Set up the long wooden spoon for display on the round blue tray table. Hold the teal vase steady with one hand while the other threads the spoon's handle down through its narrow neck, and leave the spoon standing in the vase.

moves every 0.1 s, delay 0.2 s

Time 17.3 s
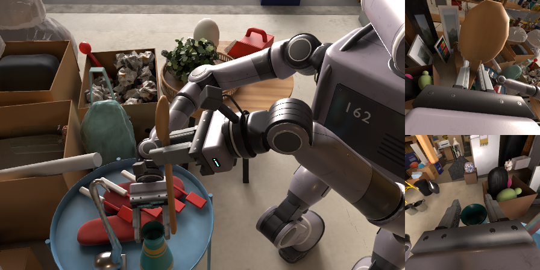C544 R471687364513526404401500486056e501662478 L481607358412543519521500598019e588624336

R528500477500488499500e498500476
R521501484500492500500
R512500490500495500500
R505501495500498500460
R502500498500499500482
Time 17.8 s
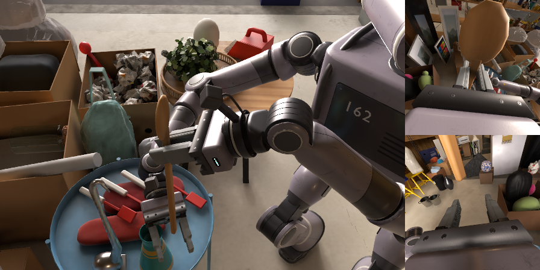C544 R486684353532526409406500467048e499662468 L481607358412543519521500598019e588623336

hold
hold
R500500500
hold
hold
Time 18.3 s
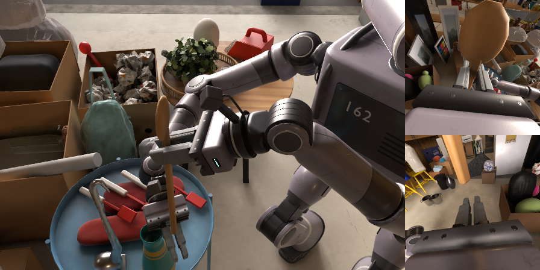C544 R488684351534526410407500464000e499662466 L481607358412543519521500598019e588624336

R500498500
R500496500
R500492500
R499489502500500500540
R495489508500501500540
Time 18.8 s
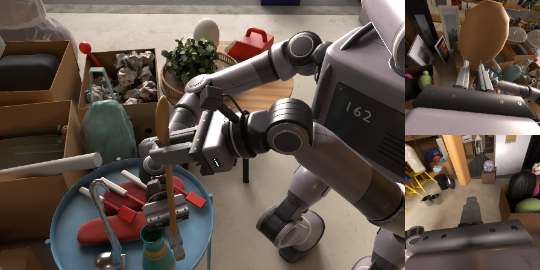C544 R488683351534526410407500465000e499662466 L481607358412543519521500598019e588624336

R491492515500502500540
R485496526500504500540
R480498534500505500540
R477499539500506500532
R477500539500506500500
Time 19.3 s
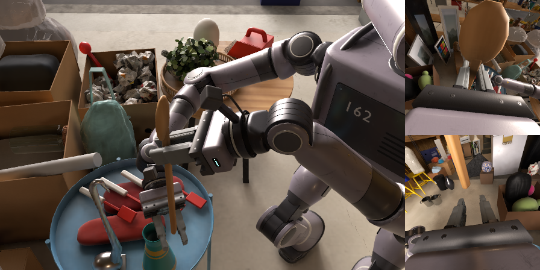C544 R484679358531526409405500468040e498659473 L481607358412543519521500598019e588624336

R478503537500505500500
R480506535500505500500
R484515530500505500500
R490523523500504500500
R495527516500503500500
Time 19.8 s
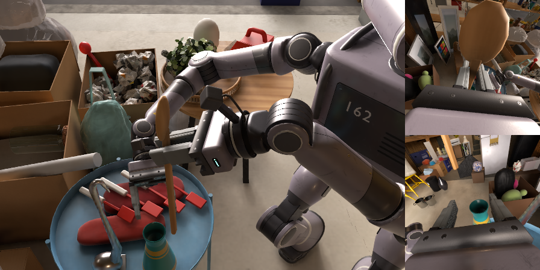C544 R471680379521526406402500478072e501656489 L481607358412543519521500598019e588624336

R497525511500502500500
R499518506500501500500
R499509503
hold
hold
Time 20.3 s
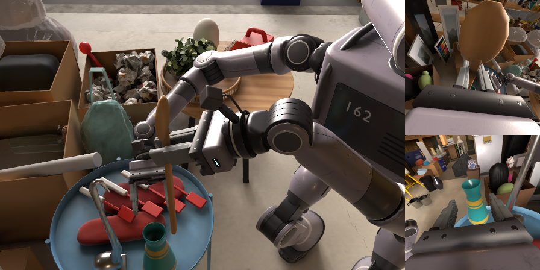C544 R468692387516526405401500483072e505659492 L481607358412543519521500598019e588624336

hold
R502502494500502500500
R503504486500504500500
R505507476500505500500
R505508469500505500500
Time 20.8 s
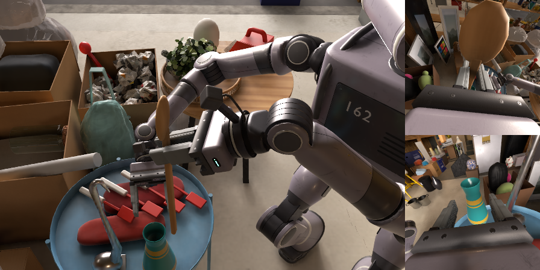C544 R469693385514526405401500485072e505660492 L481607358412543518521500598019e588623336

R505509469
R503507471
R502506476
R502505481500500500460e497503484
R501504488500501500460
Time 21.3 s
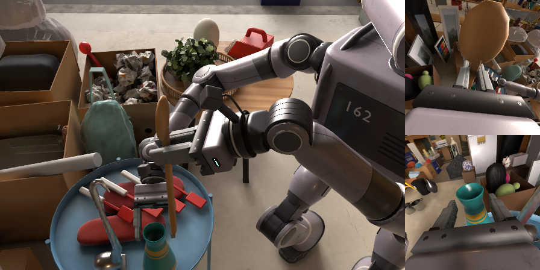C544 R471697370510526404400500490072e504665483 L481607358412543518521500598019e588623336

R500502493500501500460
R500501497500500500500
R500500499500500500460
R500500500500500500490
R500500500500500500490
